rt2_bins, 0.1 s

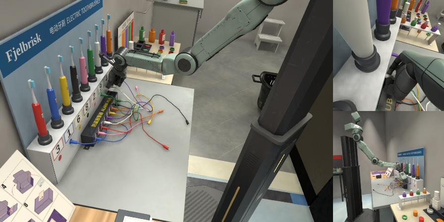R 717 229 92, 12 44 -89, 56 -77 -31, 1, tips 19 41 128, 24 68 131, 8 54 76, -13 51 67. Base. Camera -314 815 844, 55 -58 -60, -66 -75 11

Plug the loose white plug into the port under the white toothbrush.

0 128 128 128 128 128 131 249 128 127 128 128 129 128 128 128 128 128 128 128 128 128 128
